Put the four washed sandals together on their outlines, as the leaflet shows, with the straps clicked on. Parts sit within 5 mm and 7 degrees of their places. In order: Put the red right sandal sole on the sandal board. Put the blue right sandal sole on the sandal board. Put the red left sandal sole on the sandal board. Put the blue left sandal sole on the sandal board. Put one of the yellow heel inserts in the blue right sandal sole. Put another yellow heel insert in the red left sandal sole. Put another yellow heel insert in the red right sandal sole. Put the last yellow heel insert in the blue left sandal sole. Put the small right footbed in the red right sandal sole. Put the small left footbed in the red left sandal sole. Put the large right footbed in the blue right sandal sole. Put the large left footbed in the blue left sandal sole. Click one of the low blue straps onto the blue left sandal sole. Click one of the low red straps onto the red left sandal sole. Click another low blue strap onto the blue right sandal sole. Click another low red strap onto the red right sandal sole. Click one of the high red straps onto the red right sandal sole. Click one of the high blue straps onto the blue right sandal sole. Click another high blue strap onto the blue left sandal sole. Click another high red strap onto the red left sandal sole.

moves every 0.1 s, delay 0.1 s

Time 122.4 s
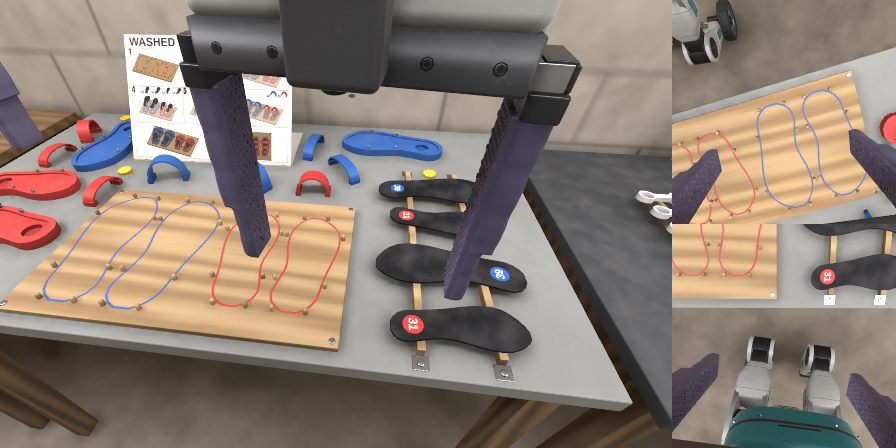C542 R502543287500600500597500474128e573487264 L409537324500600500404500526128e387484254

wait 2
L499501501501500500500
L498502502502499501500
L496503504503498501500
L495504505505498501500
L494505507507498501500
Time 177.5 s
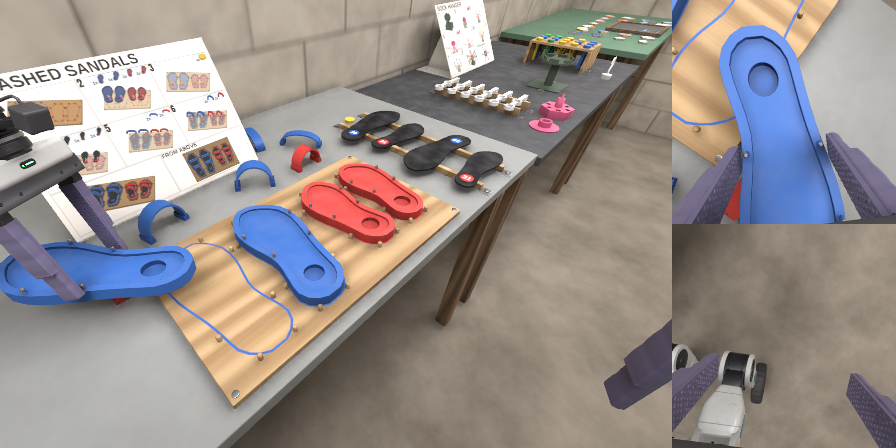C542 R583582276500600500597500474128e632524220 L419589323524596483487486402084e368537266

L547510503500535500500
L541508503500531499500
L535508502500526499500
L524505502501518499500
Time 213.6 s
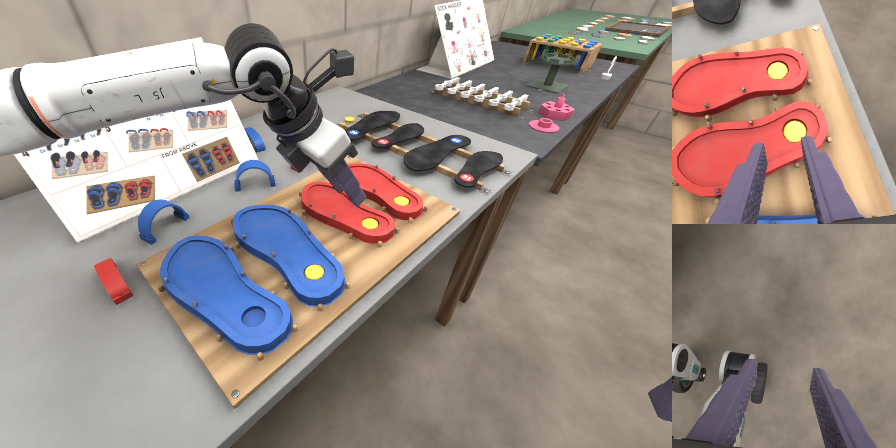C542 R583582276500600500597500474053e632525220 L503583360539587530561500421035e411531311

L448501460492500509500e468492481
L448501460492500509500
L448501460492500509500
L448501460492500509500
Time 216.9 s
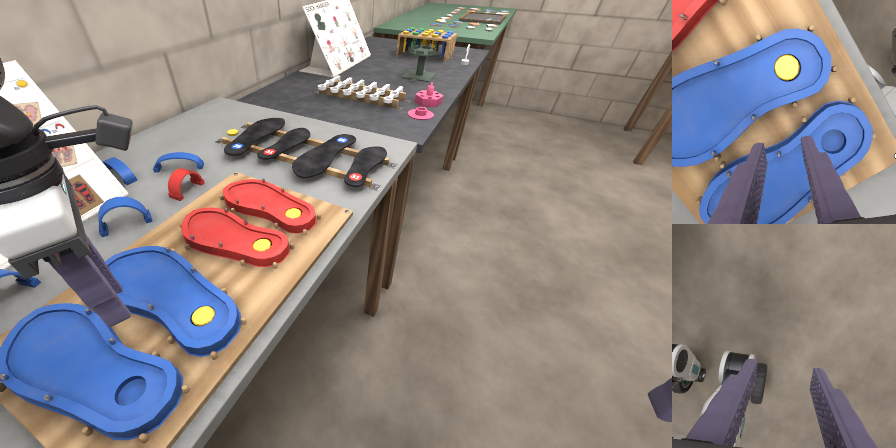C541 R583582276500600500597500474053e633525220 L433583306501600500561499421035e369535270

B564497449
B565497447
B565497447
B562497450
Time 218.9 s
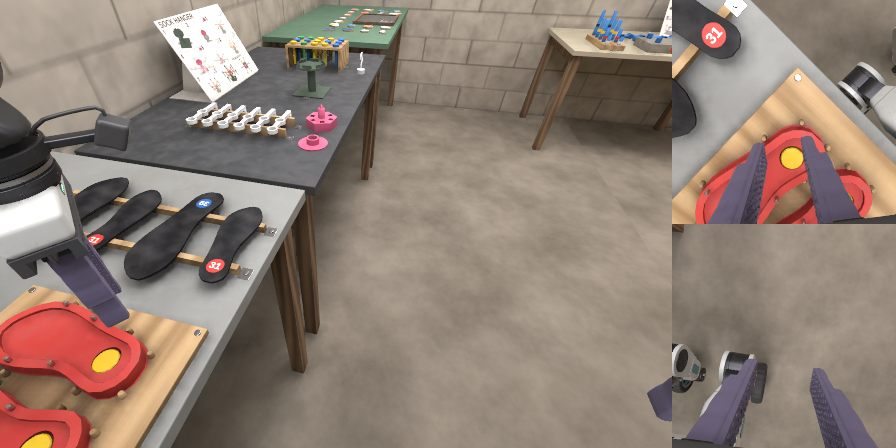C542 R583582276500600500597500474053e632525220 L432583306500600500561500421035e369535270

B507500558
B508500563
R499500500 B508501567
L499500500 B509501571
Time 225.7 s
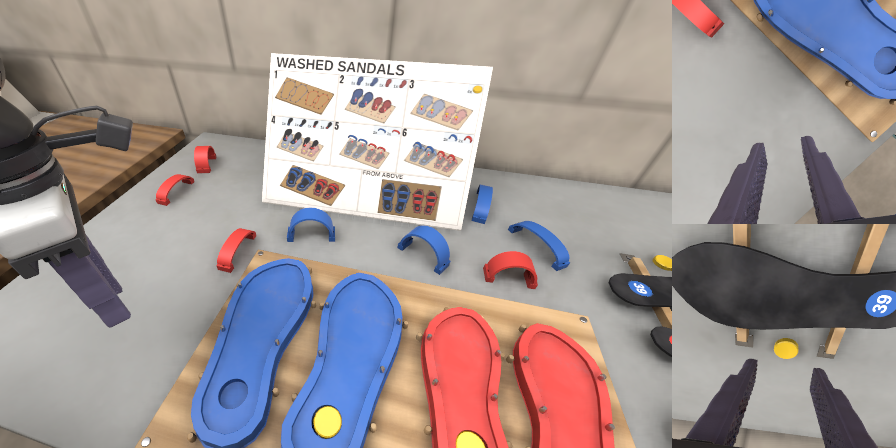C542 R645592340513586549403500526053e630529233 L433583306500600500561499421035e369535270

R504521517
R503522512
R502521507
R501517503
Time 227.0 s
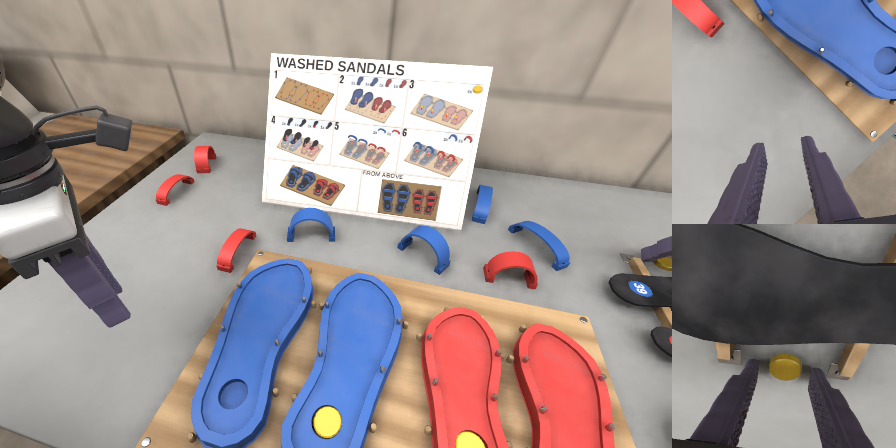C542 R646607348513586548403500526039e626535242 L433583306500600500561499421035e369535270

R500500500500500500469
hold
R500498500
R500488500
R499477500
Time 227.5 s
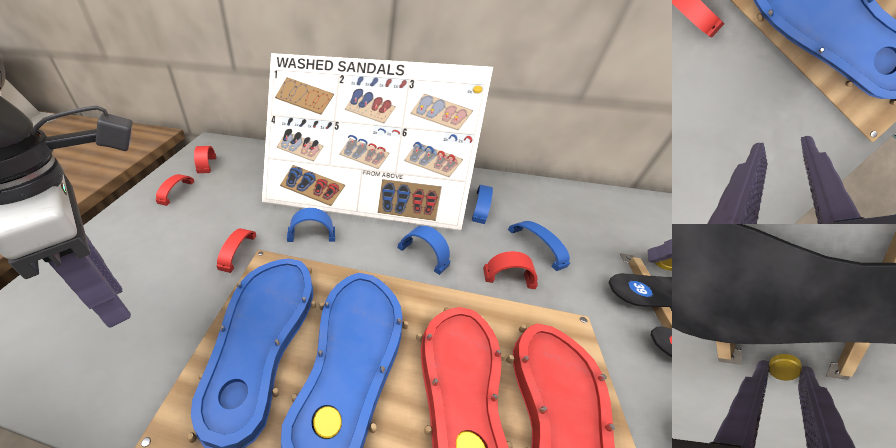C542 R646606348513587548403500526030e626535242 L433583306500600500561499421035e369535270

R494471498499498500500
R486472496499496500500
R471478491500492500500
R456485486500488501500e507491481
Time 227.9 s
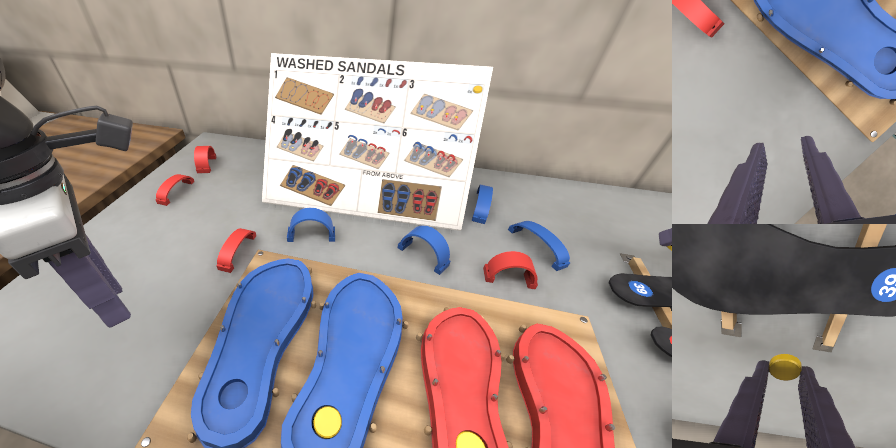C542 R642594347511587549402501521030e627531240 L433583306500600500561499421035e369535270

R445490483500486501500e506492482
R440494482499484500500e504495486
R439495482499483500500e503497489
R439495481499483501500e502496492
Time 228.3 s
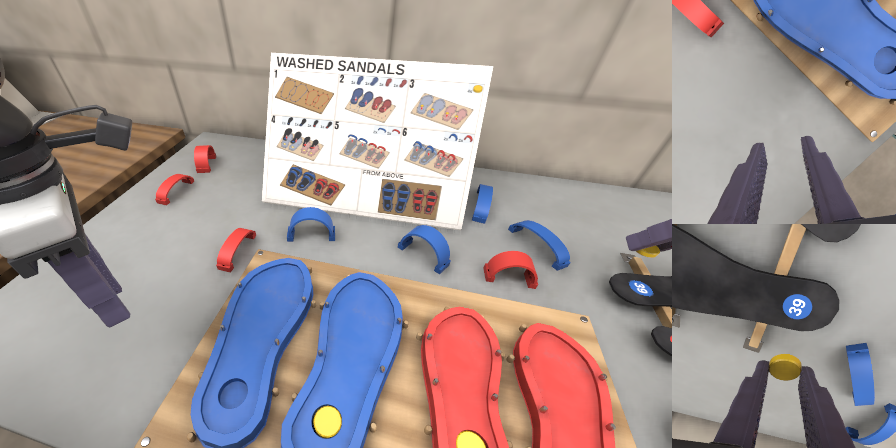C542 R618590339501587550400501500030e630527232 L433583306500600499561499421035e369535270

R438495481500484501500
R438495481500484501500
R438495481499483501500
R438495481499483501500
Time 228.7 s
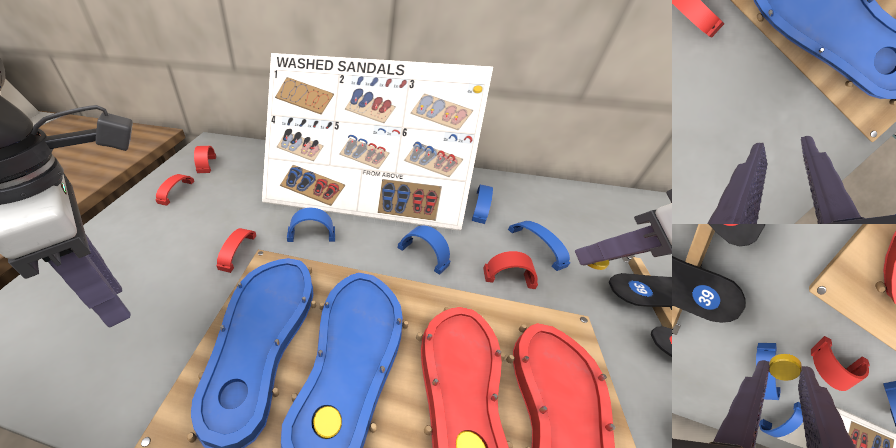C542 R591588331489586549403501476030e630526229 L433583306500600500561499421035e369535270

R438497480499483501500
R439497480500483501500e494493513
R439499480500483501500e492492517
R439500480500484500500e490492521
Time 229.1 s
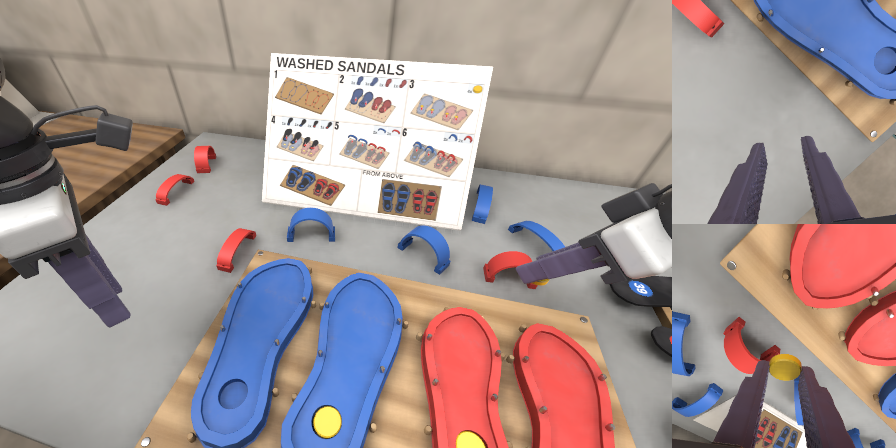C542 R564586322476587544412501452030e629524234 L433583306500600500561499421035e369535270

R440501480499484500500e488494525
R440502480500483501500e485495527
R439503480500483501500e483495529
R440503480500484501500e478495532
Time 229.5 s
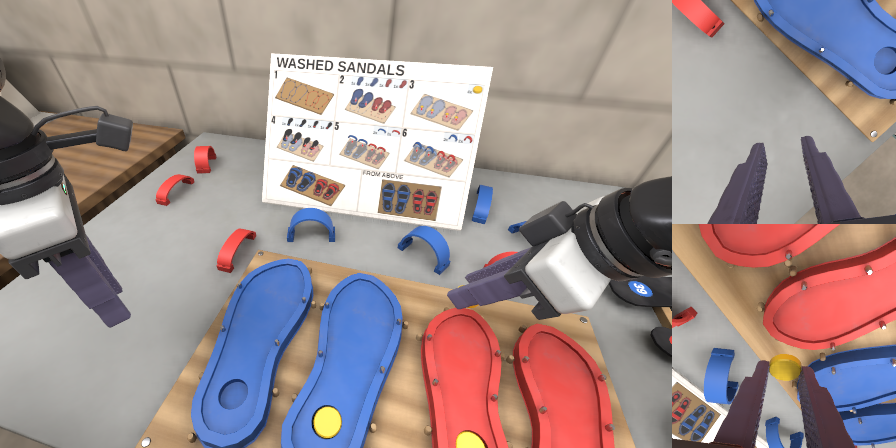C542 R538587313466587537427500432030e623521244 L433583306500600500561499421035e369535270

R440504480500484501500e473495534
R440505479500484501500
R441505479500483500500
R441505479500483500500
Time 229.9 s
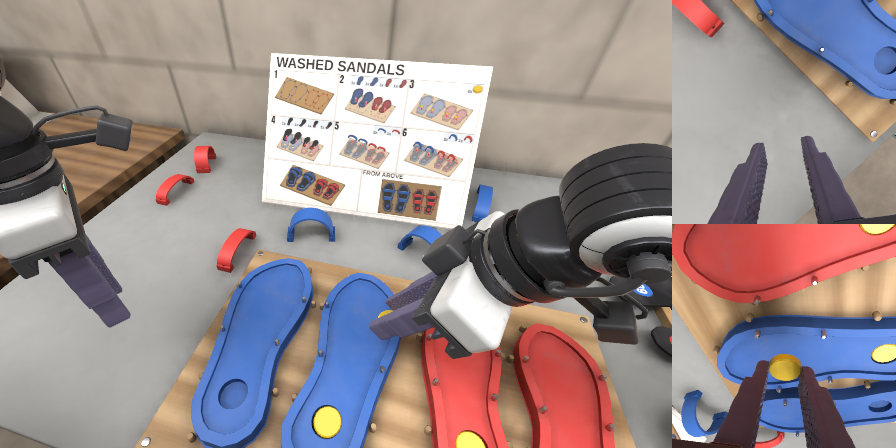C542 R512589304459587527445500416030e612519259 L433583306500600500561499421035e369535270

R441506480500484501500
R441506480500484501500e457501529
R443505480500484501500
R446505481500485501500
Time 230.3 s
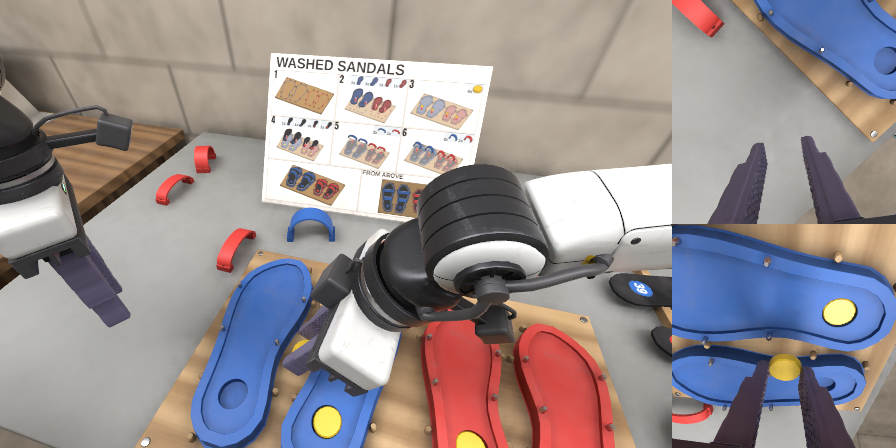C542 R486591295453587516468500405030e593519273 L433583306500600500561500421035e369535270

R455504484500488501500
R467503488500491501500
R481501493500495501500
R491500497500498501500
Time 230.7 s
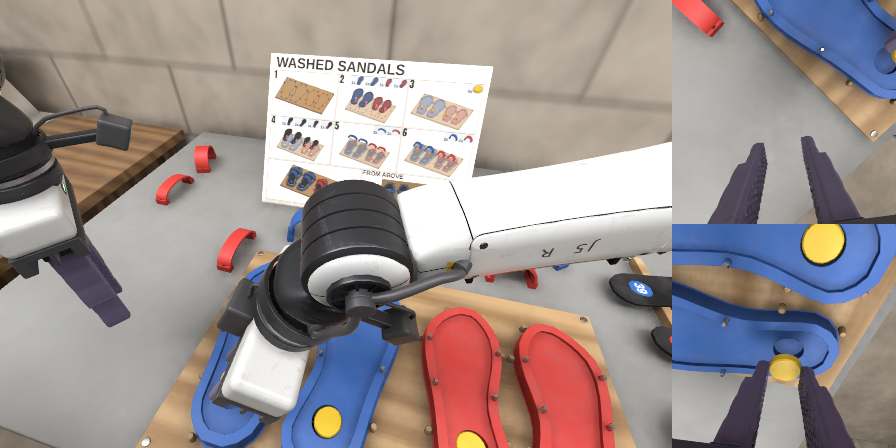C542 R468593288451587508484500401030e576522281 L433583306500600500561499421035e369535270

R497500500
hold
R500500500
hold
R500501500
R500508501501499499500
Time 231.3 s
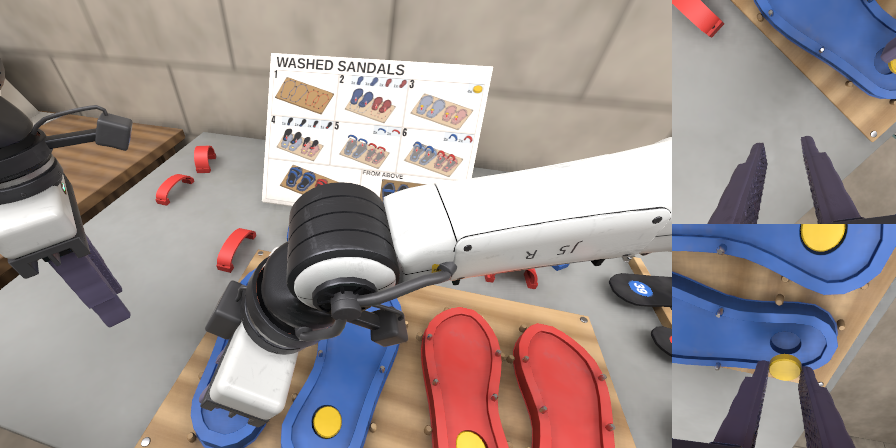C542 R467593288450586507485500401030e574522282 L433583306500600500561499421035e369535270

R501516501
R501518501
R500515500
R500508500
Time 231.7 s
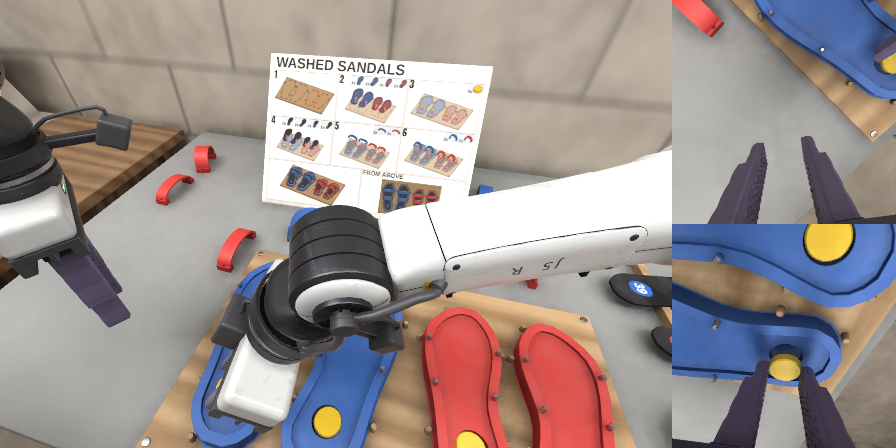C542 R467598288451587507486501401030e574525282 L433583306500600500561499421035e369535270

hold
hold
R500500500500500500510
R500500500500500500505
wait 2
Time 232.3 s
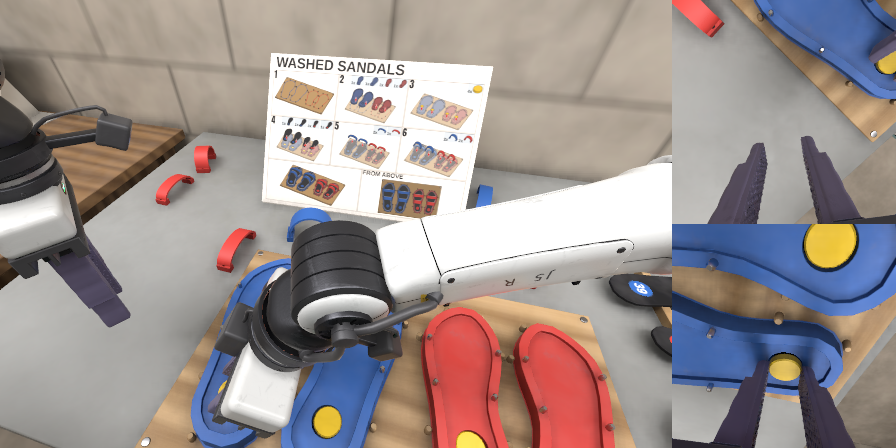C542 R467601288451587508486501401030e574526282 L433583306500600500561499421035e369535270

hold
hold
R500498500
R500488500
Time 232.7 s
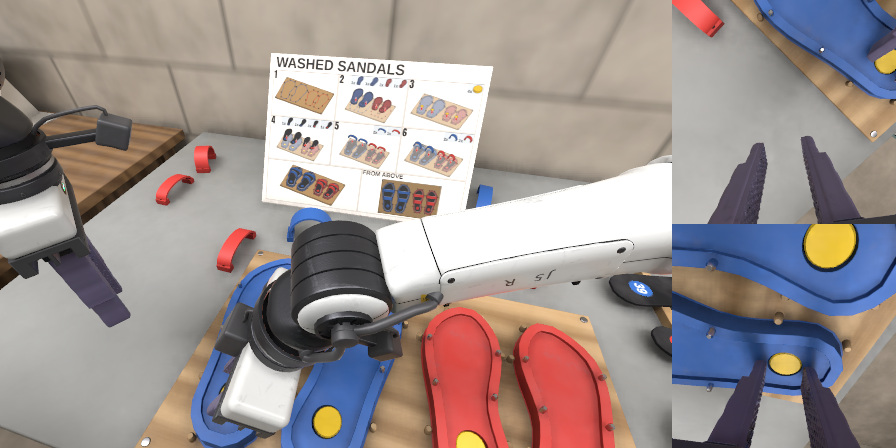C542 R467600288451587507486501401035e574526282 L433583306500600500561499421035e369535270

R502477501
R510470501500500499500
R521469500499501498500
R537475501499501497500e530484486
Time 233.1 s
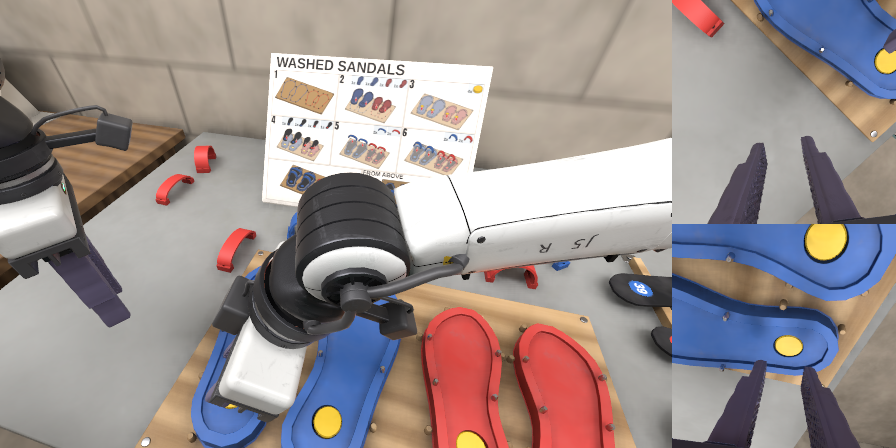C542 R470590289452587508485501401035e576522281 L433583306500600500561499421035e369535270

R551483502499501496500e540488481
R559491502499501495500
R562498502499501494500
R563501503498501493500
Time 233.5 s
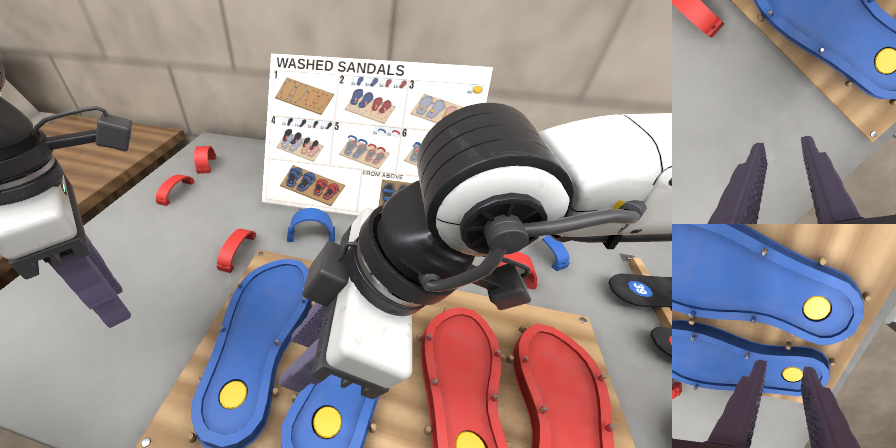C542 R492584289457590508484501401035e593517273 L433584306501600500561499421035e369535270

R564502503498502493500
R564502502498502494500
R564502502499501494500e535504464
R564502502499501493500e531503463
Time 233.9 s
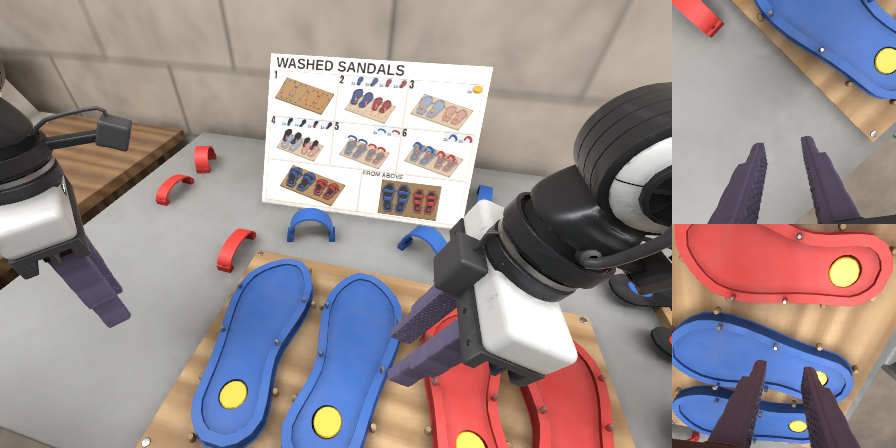C542 R520584291465593507481500402035e611520260 L433584306501600500561499421035e369535270

R564501502498502493500e526504464
R564501502498502493500e523506465
R564502503498501494500e520508466
R565502503498501494500e516507468
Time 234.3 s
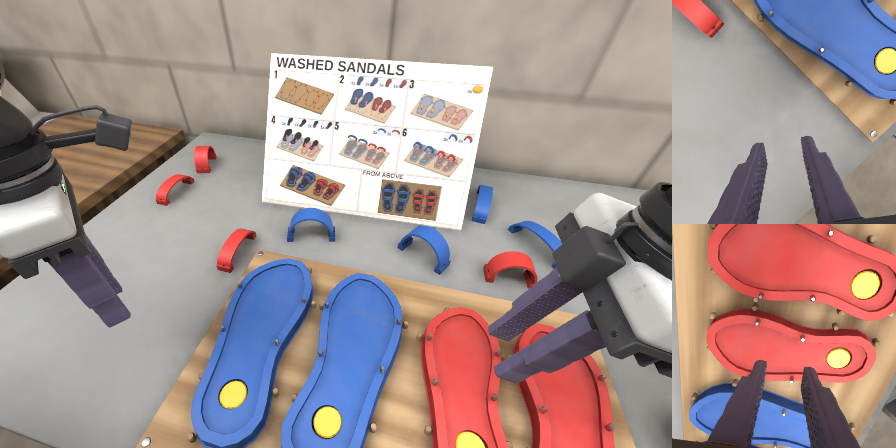C542 R548584292473596506479501402035e624522243 L433583306501600500561499421035e369535270

R565502502498502493500
R565501502498502493500
R565502502498502493500
R565502503498502493500
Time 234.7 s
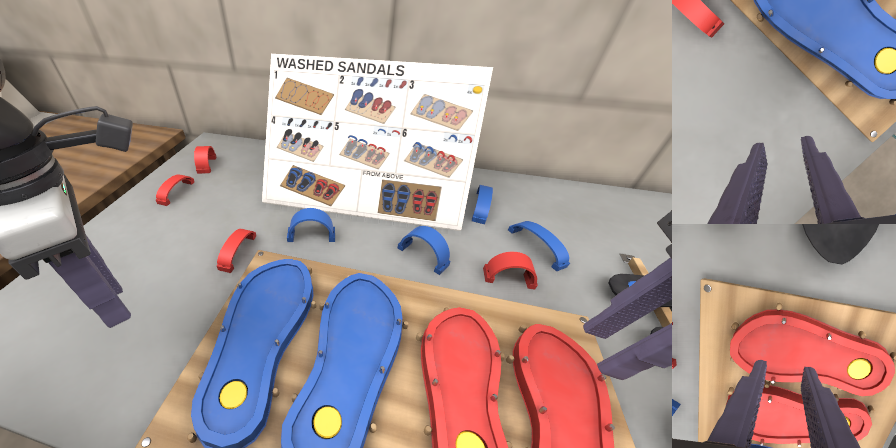C542 R575584293481598505477500403035e630525230 L433584306501600500561499421035e369535270

R565502503499502493500
R565501503499501493500e503502486
R565501502498501493500e502500489
R565501502498502493500e501500494
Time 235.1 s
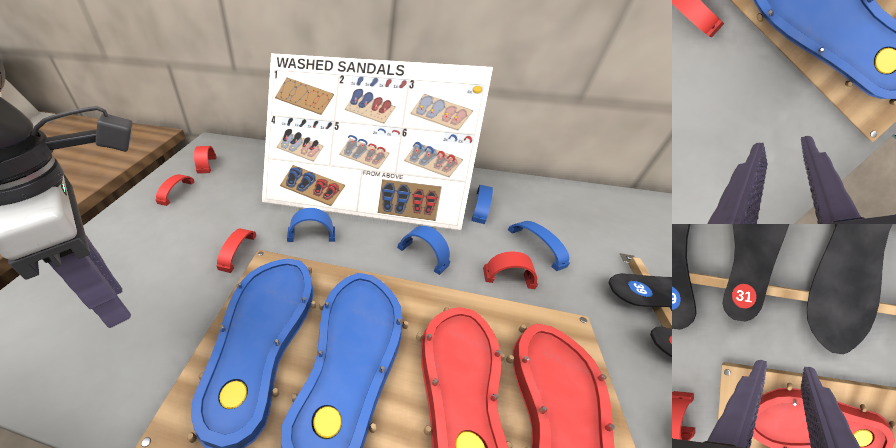C542 R603584294490599503475500403035e632528221 L433583306500600500561499421035e369535270

R563501502498502494500
R556501502498502494500
R546501502499501495500
R532501502499501496500
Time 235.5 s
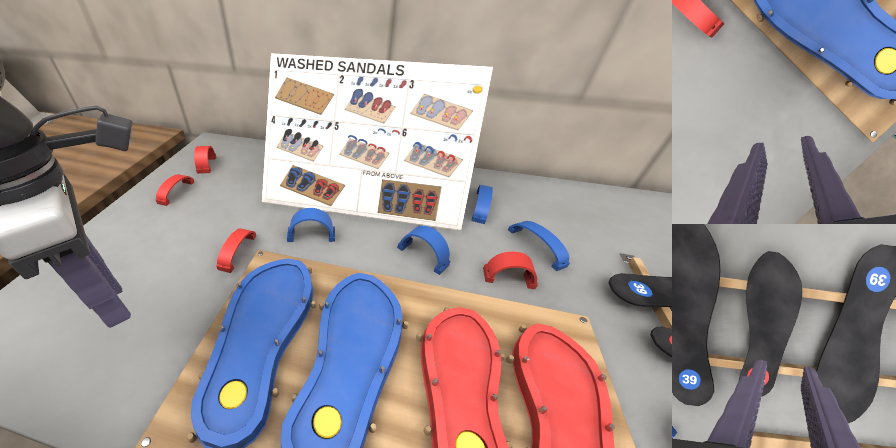C542 R628584295497600501472500404035e633528220 L433583306500600500561499421035e369535270

R520501501
R509501501500500498500
hold
hold
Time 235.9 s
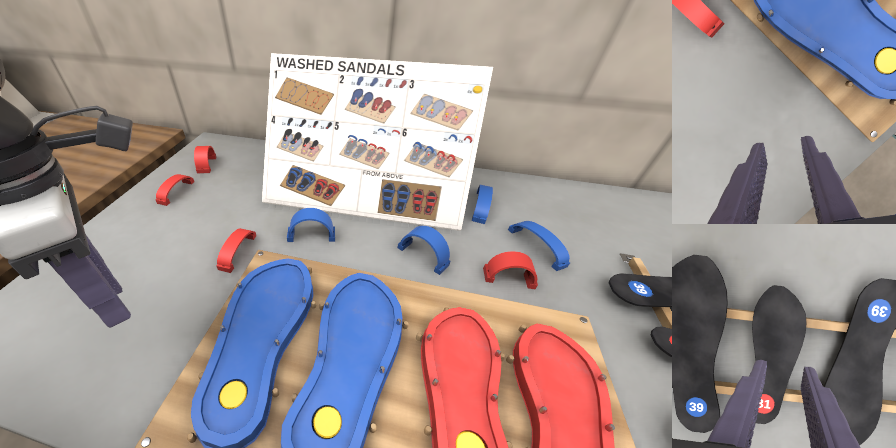C542 R635585295499600500472500404035e633528221 L433583306500600500561499421035e369535270

R501509502500500499540
R501519504500499499540
R500524505500498500540
R500524505500498500540
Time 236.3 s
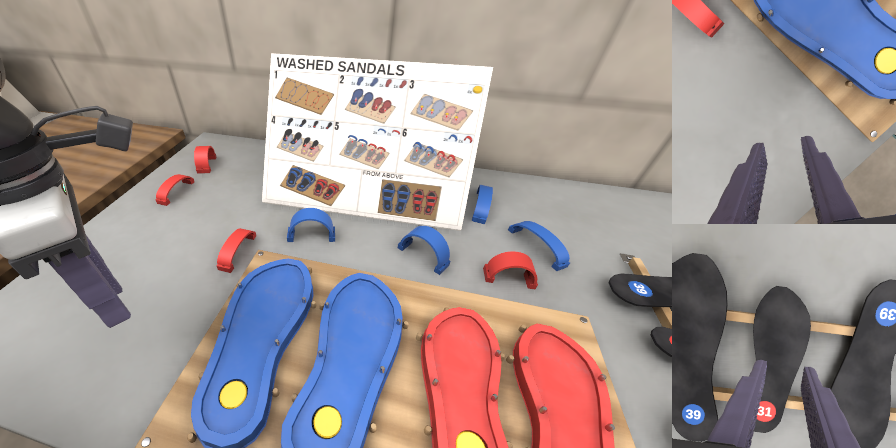C542 R635590296500600500473500404035e633529221 L433583306500600500561499421035e369535270

R500525503500499500540
R500525502500500500536
R500523501
R500519501e500502500
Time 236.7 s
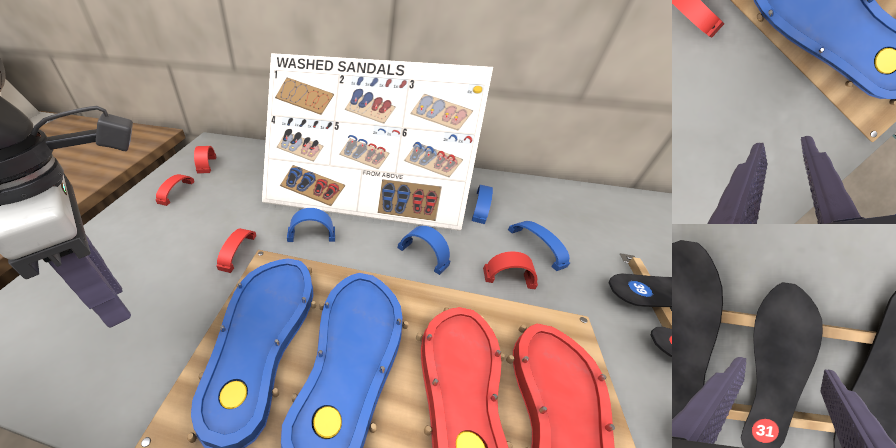C542 R635601297500600500474500403075e633532222 L433583306500600500561499421035e369535270

R500510500
R500502501
R500500500
hold
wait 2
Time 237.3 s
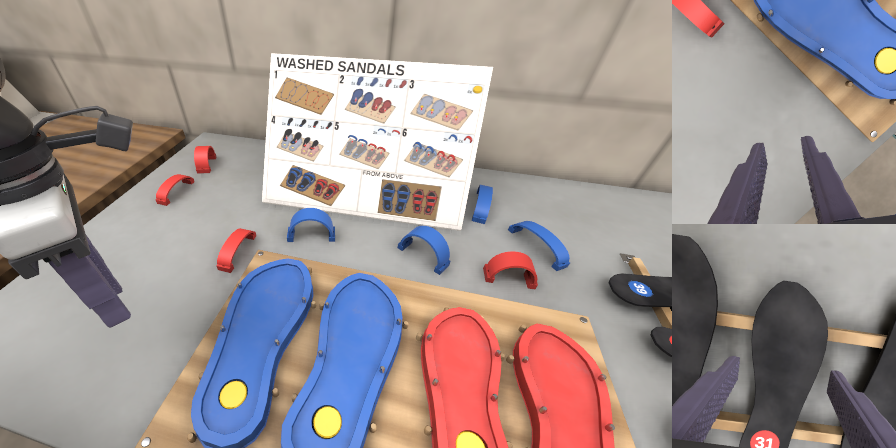C542 R635605298500600500474500403088e633533223 L433583306500600500561499421035e369535270

R500500500500500500460
R500500500500500500460
R500500500500500500460
hold
R500500500500500500460
R500500500500500500460
R500500500500500500490
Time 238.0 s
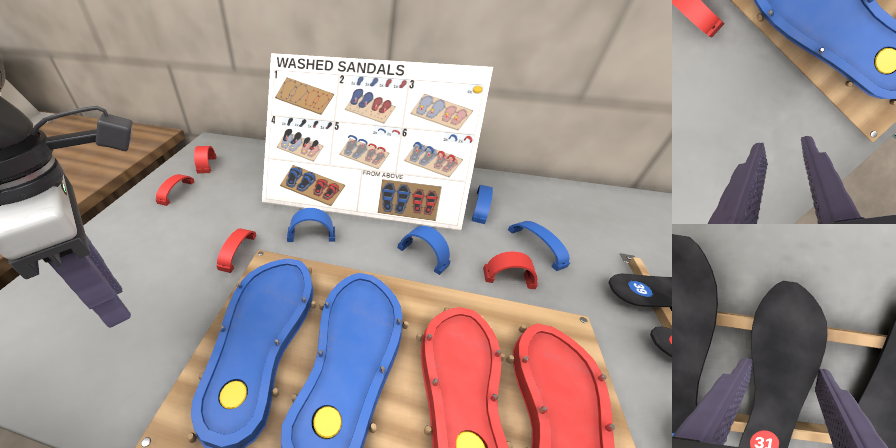C542 R635605298500600500474500403064e633533223 L433583306500600500561499421035e369535270

R500500500500500500490
R500493500500499500490
R499481500
R493470499500496500500
R483466496500491500500
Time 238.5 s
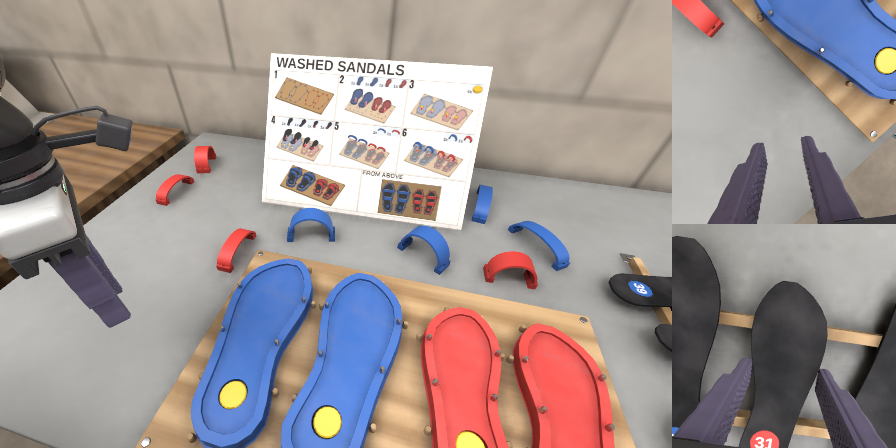C542 R635601298500600500475500403064e633532222 L433583306500600500561499421035e369535270

R468471492500483500500
R452481488499475500500
R442491485499469500500
R438497485499466500500e499495502
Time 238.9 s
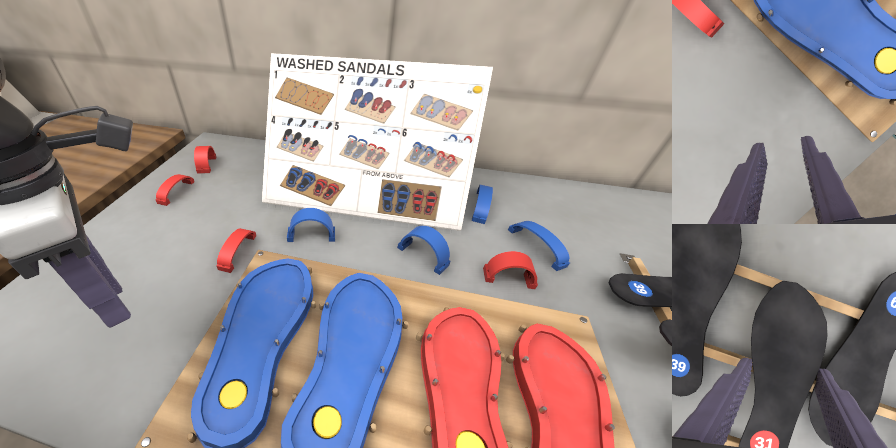C542 R622589294501600501499501400064e633529220 L433583306500600500561499421035e369535270

R437500485500466501500e498494506
R437500484499466501500e497494512
R437500484499466501500e495494519
R436501485499466501500e494493524
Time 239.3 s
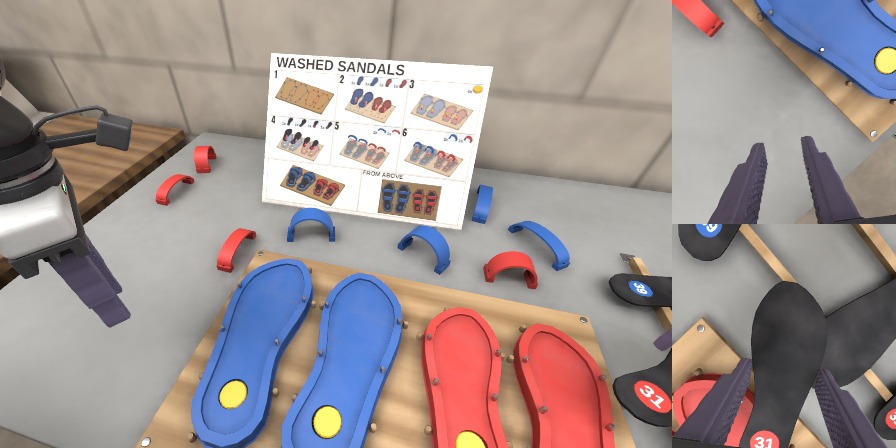C542 R595588287502600501548500413064e632527222 L433583306500600500561499421035e369535270

R436501485499466501500e491491530
R437500485499466501500e486488536
R443500486499469502500
R454500489500475502500
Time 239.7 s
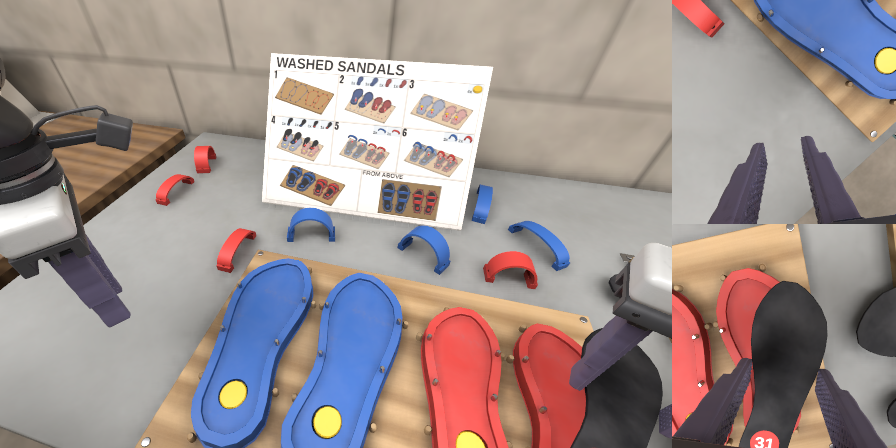C542 R568588281502600501585499448064e628523236 L433583306500600500561499421035e369535270

R467501492500483501500
R481501496499490501500
R491501498499496501500
R497500500500499501500
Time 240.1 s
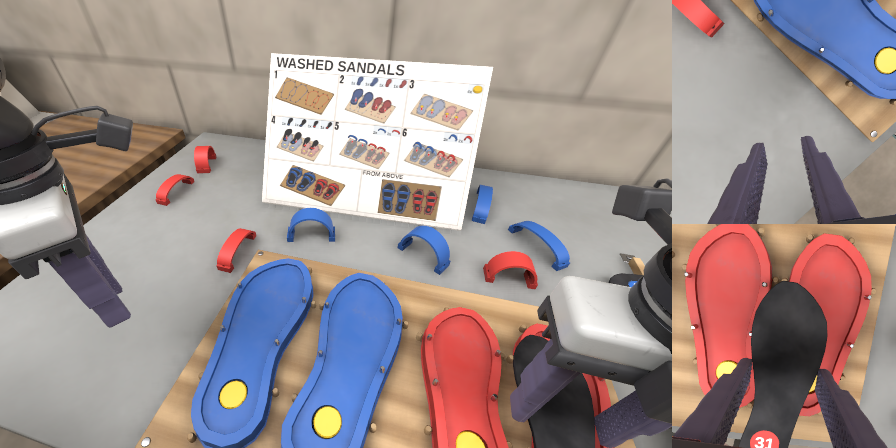C542 R554588277501600501596499473064e622521246 L433583306500600500561499421035e369535270

hold
hold
hold
R509503505
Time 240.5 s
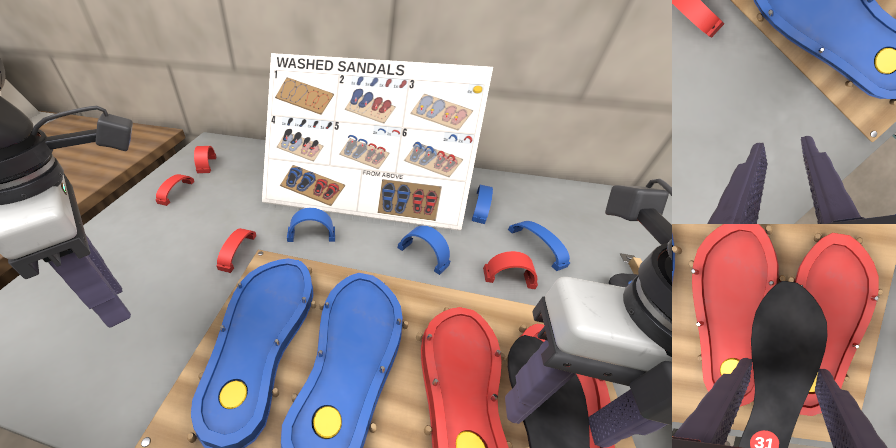C542 R553588277500600501597500474064e622521246 L433583306500600500561499421035e369535270

R518505511
R526507515
R529509516
R524512513
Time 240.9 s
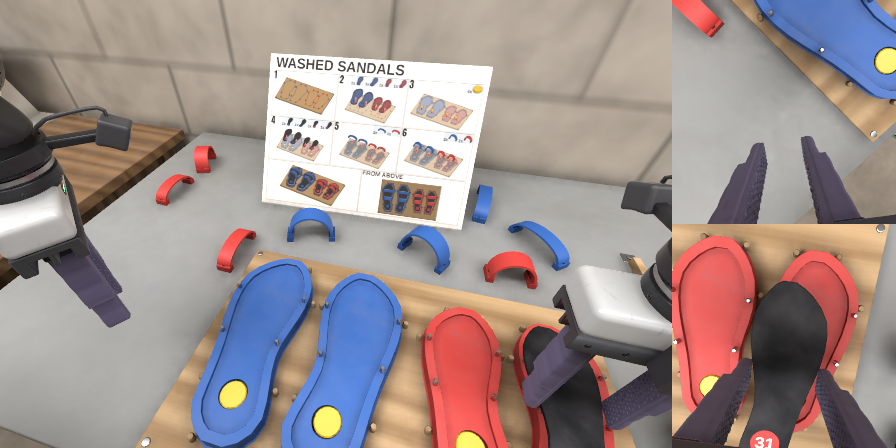C542 R561591282499600500597501474064e625524242 L433583306500600500561499421035e369535270

R516513510
R509514506e501503498
R505515503
R502513501
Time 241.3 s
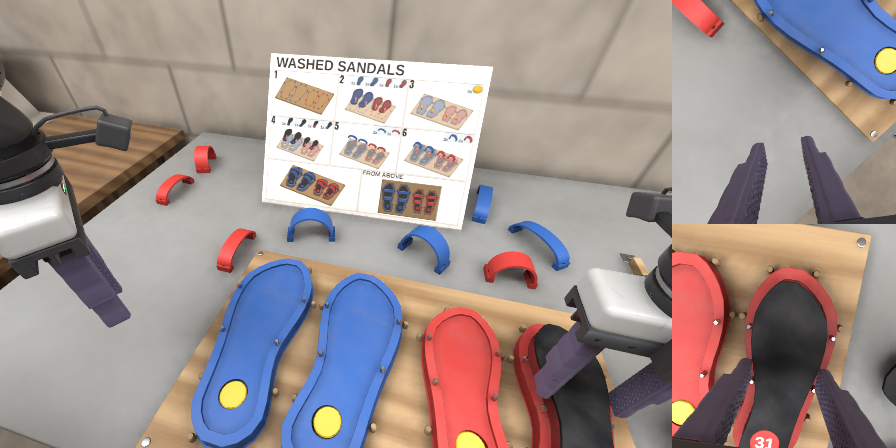C542 R567597285500600500597500474064e627527239 L433583306500600500561499421035e369535270

R500511500
R499507500
hold
hold
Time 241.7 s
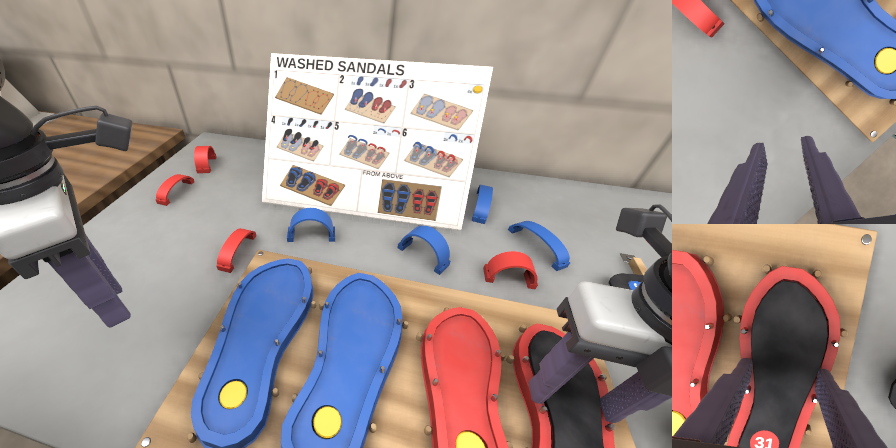C542 R568601286500600501597500474064e627529239 L433583306500600500561499421035e369535270

hold
R501500500500501500500
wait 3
R500500499500500500520
hold
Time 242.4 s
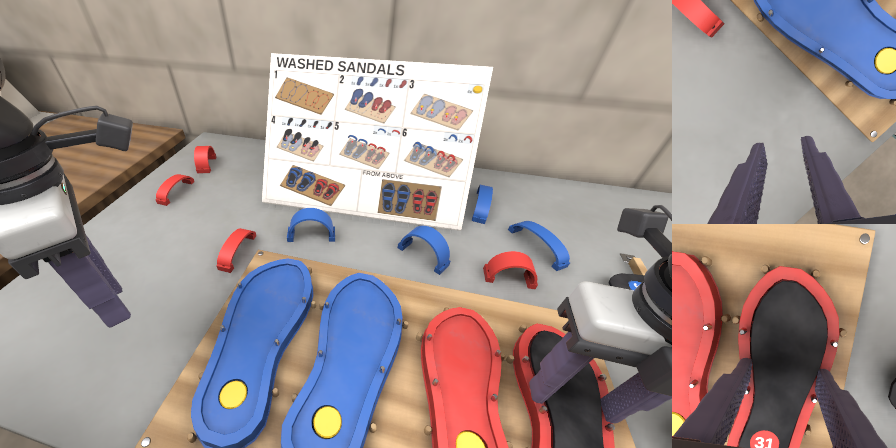C542 R568601286500600501596500473064e627529239 L433583306500600500561499421035e369535270

hold
hold
hold
hold
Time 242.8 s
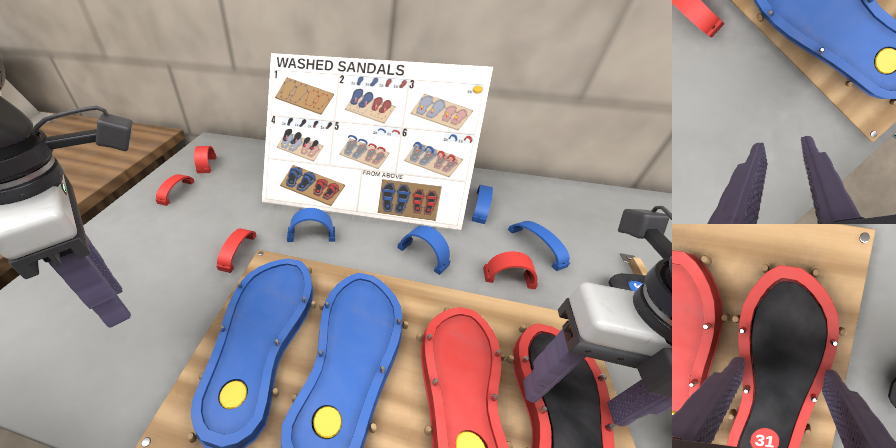C542 R568601285500600501596500473084e627529239 L433583306500600500561499421035e369535270

R500493500
R500480500
R503471498500503500500
R509468493500508500500
